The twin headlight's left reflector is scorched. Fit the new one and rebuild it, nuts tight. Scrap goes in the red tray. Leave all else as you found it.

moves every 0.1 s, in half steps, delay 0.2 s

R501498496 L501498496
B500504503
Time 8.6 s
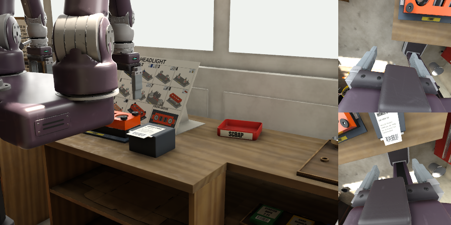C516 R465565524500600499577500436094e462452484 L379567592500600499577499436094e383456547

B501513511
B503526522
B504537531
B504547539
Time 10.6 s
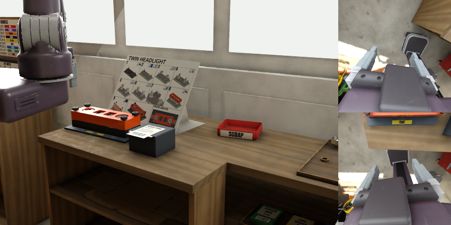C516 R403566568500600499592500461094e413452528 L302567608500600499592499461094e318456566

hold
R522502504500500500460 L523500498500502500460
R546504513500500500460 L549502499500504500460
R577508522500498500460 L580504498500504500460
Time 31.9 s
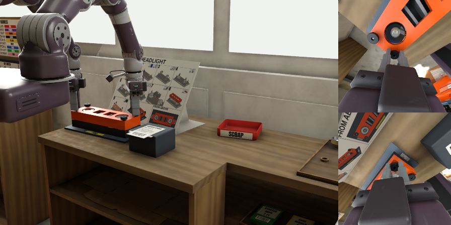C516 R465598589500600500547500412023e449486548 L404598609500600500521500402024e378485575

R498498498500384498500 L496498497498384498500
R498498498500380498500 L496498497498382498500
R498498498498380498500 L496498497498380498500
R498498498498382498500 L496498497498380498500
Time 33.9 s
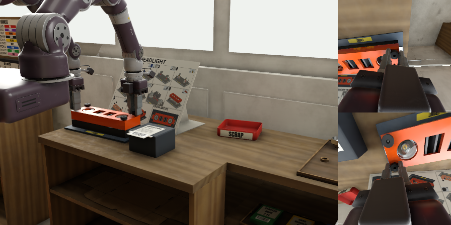C516 R465598589500600500418500557022e449486548 L403598609500600500436500577024e377485575

hold
hold
R498496498500514500500 L498498500500516500500
R498498498500558500500 L498498500502560500500
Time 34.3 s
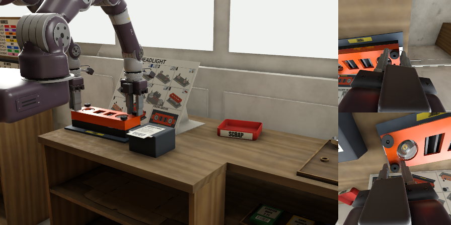C516 R465598589500600500418500557035e449486548 L403598609500600500436500577035e377485575

R500498498500600500500 L498498498502600500500
R500498500500616500500 L498498498500614500500
R498498500500620500500 L498498498500618502500
R498498498500620498500 L498500498500620502500
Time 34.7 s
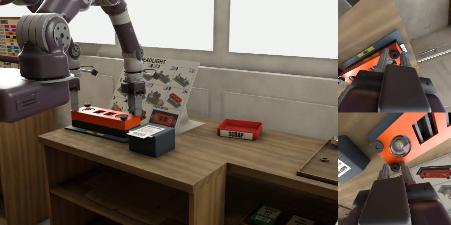C516 R465598589499600500467500595035e449486548 L403598609500600500494500600035e377485575

R498498498500618498500 L500500498500618500500
R498498498500618500500 L498498500500618500500
R498498498500618500500 L498498500500618500500
R498498498502618500500e503498507 L498498498500618500500e500506502
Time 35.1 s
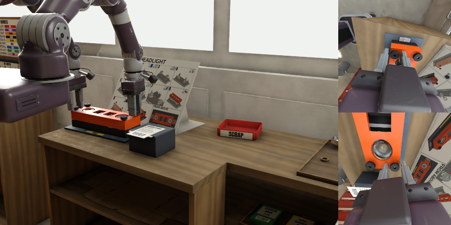C516 R465598589500600500554500584035e449486548 L403598609500600500575500567035e377485575

R498498500502620500500 L498498498502620500500
R498498498500618500500 L500498500502618500500
R498498498500618500500 L498498498500620502500
R498498500502620500500 L498496498500620502500
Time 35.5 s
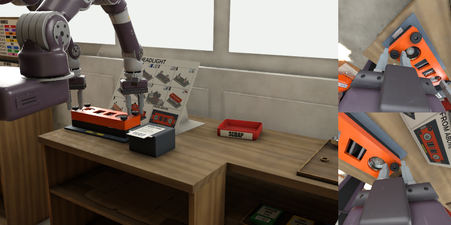C516 R465598589500600500599500511035e449486548 L403598609500600500599500484035e377485575

R498498498502618500500 L498498498500616500500
R498498498500618500500 L498498498502618500500
R498498498500618500500 L498498500502618500500
R498498498502620500500 L500498500500620500500
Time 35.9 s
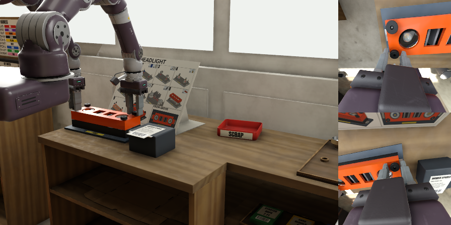C516 R465598589500600500571500429035e449486548 L403598609500600500549500413035e377485574

R500498500502616500500 L500498498500618502500
R500498500502618500500 L498498498502618502500
R498498498500618500500 L498498498502616500500
R498498498500620500500 L498498498500620500500
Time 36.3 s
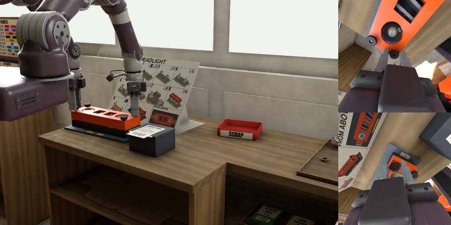C516 R465598589500600500489500401035e449486548 L403598609500600500463500407035e377485575

R498498498502618500500 L498498500500620500500
R498498498502618500500 L498498500502618500500
R498498498500618500500 L498500498502618500500
R498498498500620500500 L498498498500620500500
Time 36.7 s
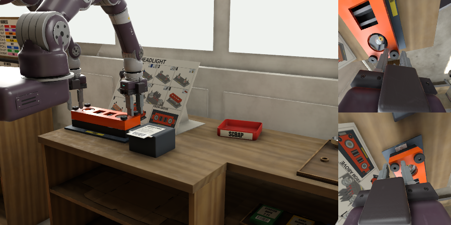C516 R465598589500600500422500437035e449486548 L403598609500600500408500461035e377485575

R498498498502604500500 L498498498500604500500
R498498500500560500500 L498498498502558500500
hold
L500498500500502500500
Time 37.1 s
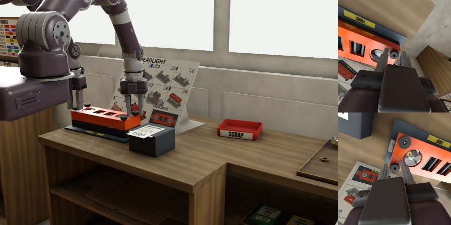C516 R465598589499600500401500515035e449486548 L403598609500600500408500540035e377485574

hold
hold
R498498498502500498465 L498498498500500500465
hold
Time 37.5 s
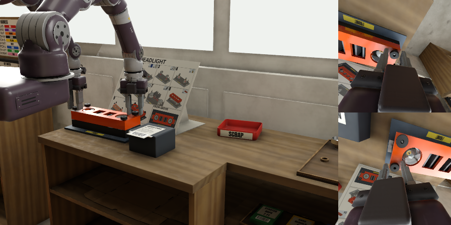C516 R465598589500600499401500515035e449486548 L403598609500600500409500541035e377485575

R498496498500500500500
hold
R498496498500484500500 L498498498500484500500
R498496498500440500500 L498498498500440498500
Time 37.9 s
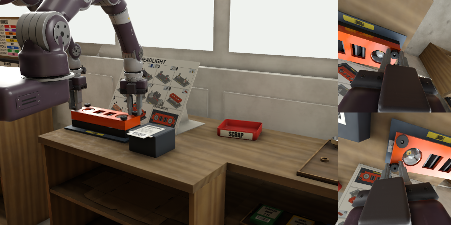C516 R465598589500600500401500516024e449486548 L403598609500600500409500541023e377485575

R498496498500400500500 L498498498500400498500
R498496498500384500500 L498498498500384498500
R498496498498382500500 L498498498500380498500
R498496498498382500500 L498498498498382498500
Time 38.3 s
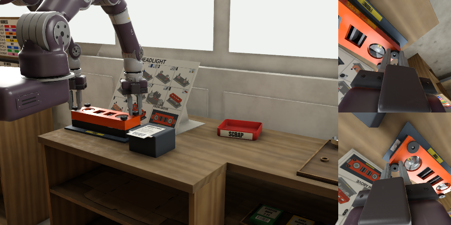C516 R465598589500600500407500464024e449486548 L403598609500600500400500490023e377485574

R498496498500380500500 L498498498498382498500
R498496498500382500500 L498498498500382498500
R498496498500382500500 L498498498500380500500
R498496498500382500500 L498498498500382500500
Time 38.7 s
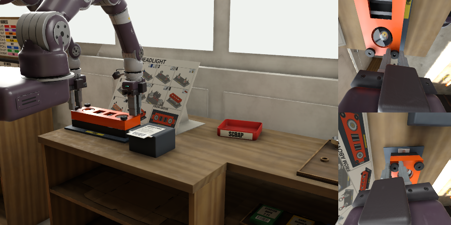C516 R465598589500600500481500402024e449486548 L403598609500600500456500410023e377485574

R498496498500380498500 L498498498500382498500
R498496498500382498500 L498498498500384498500
R498496498498380500500 L498498498500380498500
R498496498498382500500 L498498498498382498500
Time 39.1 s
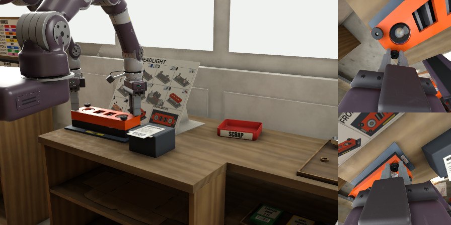C516 R465598589500600500565500424024e449486548 L403598609500600501542501409023e377485574

R498496498500384498500 L498498498498382498500
R498496498500384498500 L498498498498382498500
R498496498498380498500 L498498498500382498500
R499496496498382498500 L498498498500382498500
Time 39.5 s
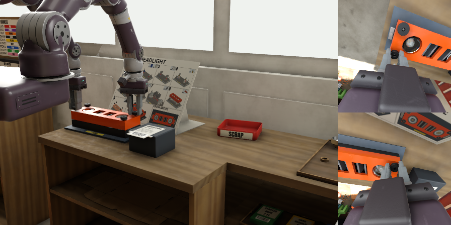C516 R465598589499600500600501503024e449486548 L403598609499600500597501476023e377485574

R499496496500382498500 L498498498500382498500
R498496498500382498500 L498498498500382498500
R498496498500382498500 L498498498500382498500
R500496498500382498500 L498498498500382498500
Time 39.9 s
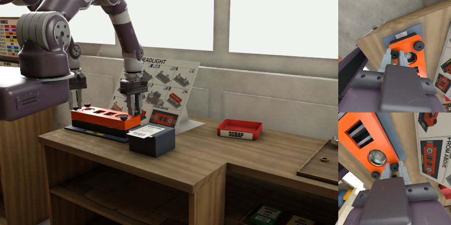C516 R465598589499600500560501580024e449486548 L403598609499600500579501561023e377485574

R500496498500382498500 L496498497500382498500
R500496498500382498500 L496498497500382498500
R500496498500380498500 L498498498500382498500
R500496498500382498500 L498498498500384500500
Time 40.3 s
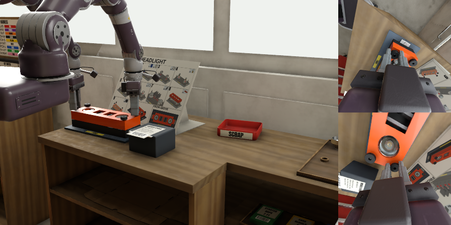C516 R465598589500600500475500597024e449486548 L403598609500600500501500600023e377485574

R500496498500396498500 L498498498500396500500
R500496498500440500500 L498498498500440500500
L498498498500482500500
hold
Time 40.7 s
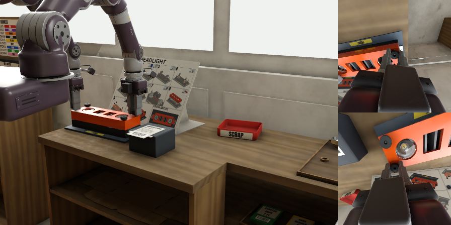C516 R465598589500600500419500559024e449486548 L403598609500600500439499579023e377485574

hold
R498496498500500498511 L498498498500500498513
hold
hold
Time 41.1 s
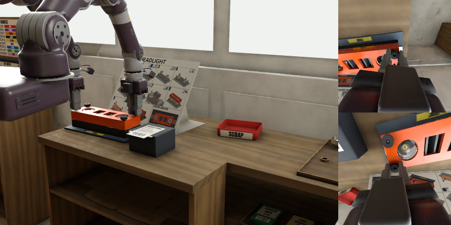C516 R465598589500600499418500557024e449486548 L403598609499600500436499577024e377485574

hold
R500500498500516500500 L498498500500516500500
R500498500502560500500 L498498500500560502500
R498498500502600500500 L498498498500600502500
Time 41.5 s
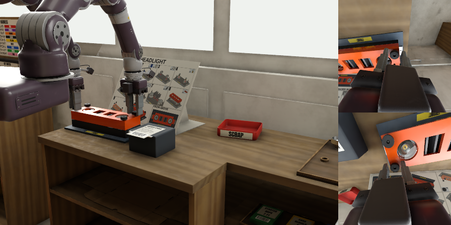C516 R465598589500600500420500560035e449486548 L403598609500600500440500580036e377485574

R498498498500616500500 L498498498500616500500
R498498498500616500500 L498498498500618500500
R498498498500618500500 L498498498500618500500
R498498498500618500500 L500498498500616500500
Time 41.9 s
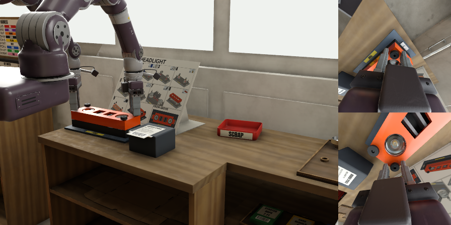C516 R465598589500600500489500599035e449486548 L403598609500600500517500599036e377485574

R498498498500620500500 L500498500502618500500
R498498500502616500500 L498498500502618500500
R498498500502616500500 L498498498500618502500
R498498498500618500500 L498498498500618502500
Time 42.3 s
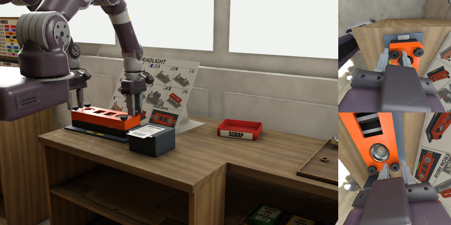C516 R465598589500600500570500571035e449486548 L403598609500600501587500549036e377485574

R498498498500618500500 L498498498500618500500
R498498498500618500500 L498498498500618500500
R498496498500618500500 L498498498502618502500
R500498498502618500500 L498498498502618502500
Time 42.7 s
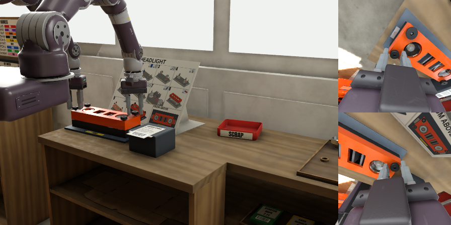C516 R465598589500600500599500490035e449486548 L403598609500600500593500463036e377485574

R500498500502618500500 L498498498500620500500
R498498498500616500500 L498498500500616500500
R498498498500618500500 L498498500502618500500
R498498498502618500500 L498498498502618502500
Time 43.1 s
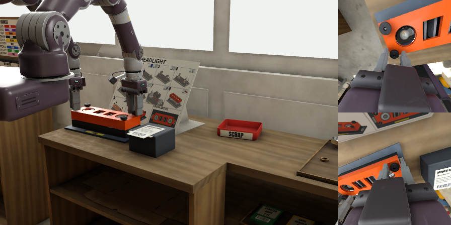C516 R465598589500600500555499416035e449486548 L403598609500600500530500404036e377485574

R498498498502618500500 L498498498500618502500
R498498498502618500500 L500498498500618500500
R498498500500616500500 L498498500502618500500
R498498500500616500500 L498498498502618500500
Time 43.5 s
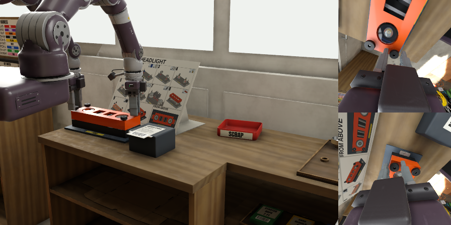C516 R465598589500600500469500405035e449486548 L403598609500600500444500417036e377485575

R498498498502616500500 L498498498500616500500
R498498498502618500500 L498498498500618500500
R498498498500620500500 L498498500502618500500
R498498498500602500500 L498498500502602500500
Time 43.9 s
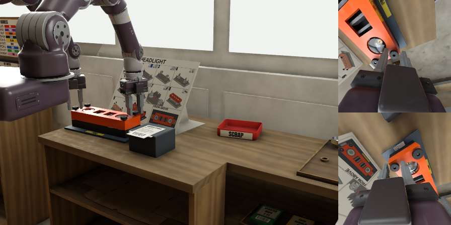C516 R465598589500600500407500464035e449486547 L403598609500600500400500492036e377485575

R498498498500556500500 L498498498500558500500
R498498498500518500500
L500500498500502500500
hold
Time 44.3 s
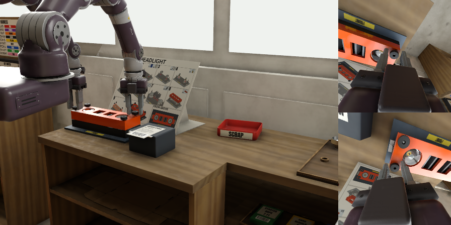C516 R465598589500600500401500511035e449486548 L403598609500600500408500539036e377485574

hold
R498498500500500500465 L498498500500498500465
hold
L498498498
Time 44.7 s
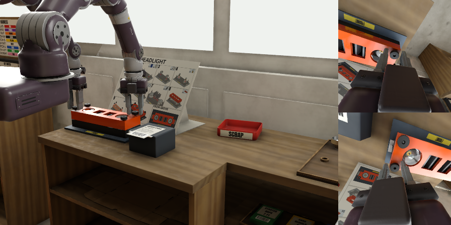C516 R465598589500600500401500512033e449486548 L403598609500600500408500539027e377485575

R498498498
R498498498500486498500 L498498498500486500500
R498498498500442498500 L498498498500442500500
R498498498500400500500 L498498498500402498500
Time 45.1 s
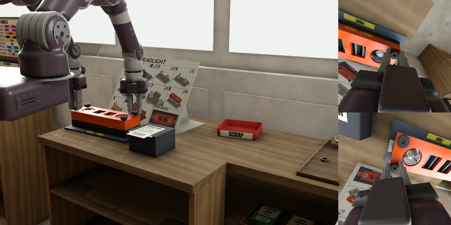C516 R465598589500600500400500508023e449486548 L403598609500600500406500535024e377485575

R498498498500384500500 L498498498500386498500
R498498498500382500500 L498498498500382498500
R498498498500384500500 L498498498500384498500
R498498498500384500500 L498498498500384498500
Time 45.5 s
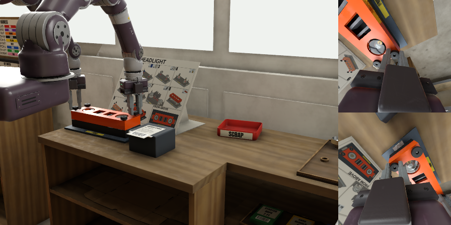C516 R465598589500600500426500433023e449486547 L403598609500600500410500457024e377485574

R498498498500384500500 L496498497498382498500
R498498498500384500500 L496496497498382498500
R498498498500384498500 L496496497500384498500
R498498498500382498500 L496496497500382498500
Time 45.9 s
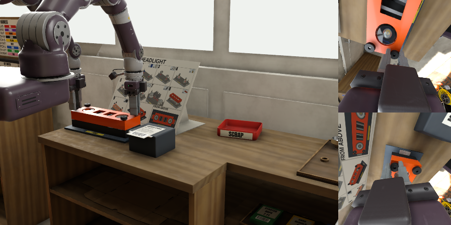C516 R465598589500600500504500400023e449486547 L403598609500600500476500403024e377485574

R498498498498384500500 L496496497500384498500
R498498498498386500500 L496496497500384500500
R498498498500384498500 L496496497498382500500
R498498498500384498500 L496496497498384498500
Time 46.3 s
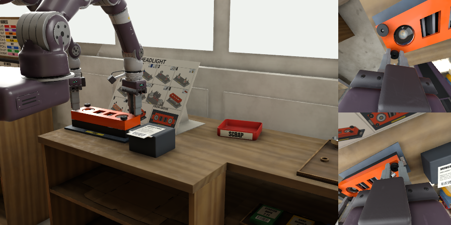C516 R465598589499600500580500440023e449486547 L403598609500600500561501421024e377485574

R498498498498382498500 L496496497500384498500
R498498498498384498500 L496496497498386498500
R498498498500384498500 L496496497498384498500
R498498498500382500500 L498496498498380498500
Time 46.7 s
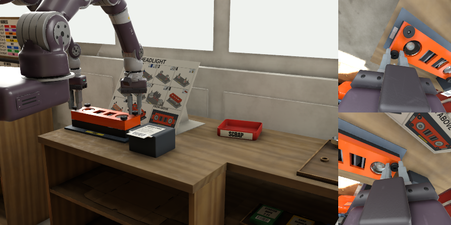C516 R465598589500600500597500524023e449486547 L403598610500600500600500495024e377485574

R498498498500382500500 L498496498498382498500
R498496498500382498500 L498496498500382498500
R498496498500384498500 L498496498500384498500
R498496498500384500500 L498496498500384498500
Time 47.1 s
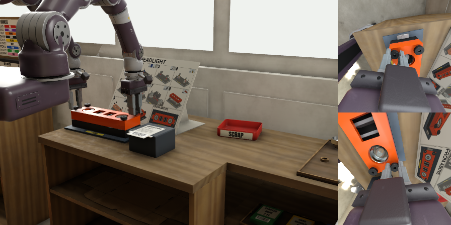C516 R465598589500600500542500591023e449486547 L403598609499600500566500575024e377485574

R498496498500384500500 L498496498500384498500
R498496498500384498500 L498496498500384498500
R498498498500384498500 L498498498500384498500
R498498498500400500500 L498498498500398500500
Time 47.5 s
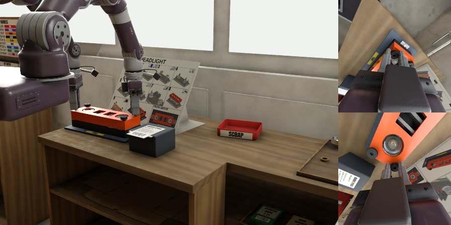C516 R465597589500600500457500590023e449486547 L403597609500600500483500599024e377485574

R500494498500442500500 L498494498500442500500
R500492498 L498492498
R498494498500498500500 L498494498500498500500
hold
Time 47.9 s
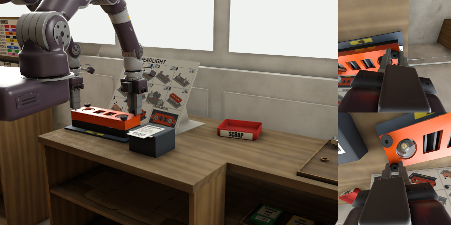C516 R465597589500600500420500560023e449485547 L403597609500600500440500580024e377484574

hold
R498488500 L498488500
R500478498500504500500 L498478498500506500500
R510476492500528500500 L497470495500530500500
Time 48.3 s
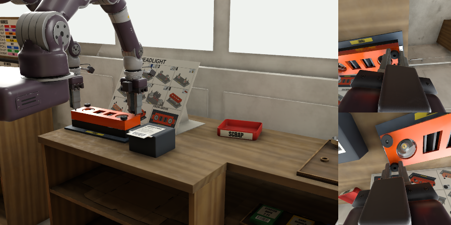C516 R465596589500600500420500560023e449485547 L403596609500600500440500580024e377484574

R521480486500556500500 L495468493500558500500
R534490482500576500500 L486476485500580500500
R543502477500588500500 L478488478502592500500
R547508476500596500500 L474504473502598502500
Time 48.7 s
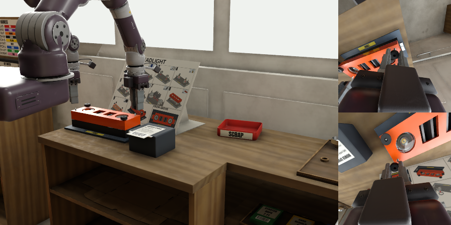C516 R470592587500600500447500585023e451482545 L402590608500600500475500597024e375478572

R547512476500598500500 L474520473500600502500
R545514476500596500500 L476528475500598502500
R545516478500596498500 L477532480500596502500
R543518477500596498500 L481534480500598502500
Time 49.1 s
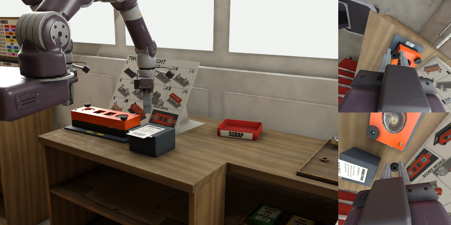C516 R480595582499600500518500598023e458484542 L397594603500600500548500588024e374478571

R543520477500594500500 L483534483500598500500
R543520477500596500500 L484536485500600500500
R541522477500596500500 L484538485502598500500
R540526479500596498500 L488540488502598500500
